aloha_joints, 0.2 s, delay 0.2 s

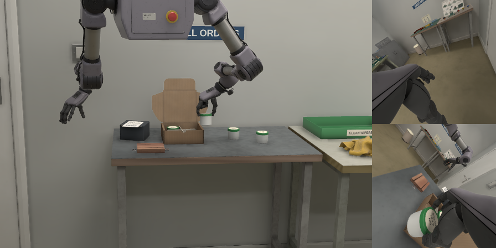R joints -9 37 98 76 -68 -91, 384 -364 161, 25 2 -97, 14 99 6, 38, tips 15 10 125, 24 81 126, 5 45 63, -12 43 56, -28 40 51. L joints 17 1 78 146 104 -68, 478 280 151, 13 1 -99, 44 -90 4, 96, tips 15 12 123, 26 -105 124, 5 -106 125, -16 -106 122, -40 -102 103. Torso joints 754. Base. Camera -1981 490 671, 93 -30 -22, -30 -95 1
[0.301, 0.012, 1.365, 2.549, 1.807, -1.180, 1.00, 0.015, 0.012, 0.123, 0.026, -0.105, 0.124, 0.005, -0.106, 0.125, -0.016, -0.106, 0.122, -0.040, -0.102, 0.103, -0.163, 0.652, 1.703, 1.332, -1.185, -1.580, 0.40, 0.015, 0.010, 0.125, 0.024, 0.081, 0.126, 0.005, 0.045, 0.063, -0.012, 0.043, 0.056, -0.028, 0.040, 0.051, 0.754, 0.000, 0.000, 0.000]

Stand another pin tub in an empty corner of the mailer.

[0.301, 0.012, 1.364, 2.550, 1.807, -1.180, 1.00, 0.015, 0.012, 0.123, 0.026, -0.105, 0.124, 0.005, -0.106, 0.125, -0.016, -0.106, 0.122, -0.040, -0.102, 0.103, -0.020, 0.450, 1.626, 0.992, -0.979, -1.260, 0.24, 0.016, 0.024, 0.123, 0.023, 0.066, 0.124, 0.005, 0.045, 0.063, -0.012, 0.043, 0.056, -0.027, 0.040, 0.051, 0.754, 0.000, 0.000, 0.000]
